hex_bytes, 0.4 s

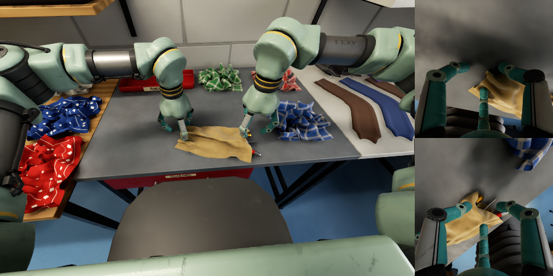R 141 365 329, 0 100 -1, 27 -1 -96, 52, tips 0 -34 147, 29 17 146, -30 17 146. L -96 407 362, 0 100 0, 58 0 81, 61, tips 0 39 147, 33 -19 147, -33 -19 147. Base. Head -5 51. Camera 1207, 0 78 62, 100 0 0

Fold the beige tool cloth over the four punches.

7BD82F7F58037F5896D018008587E97A77C67E385E7C77E38157F480580080080079080084A8008407DC8007C07DC800800800800800800
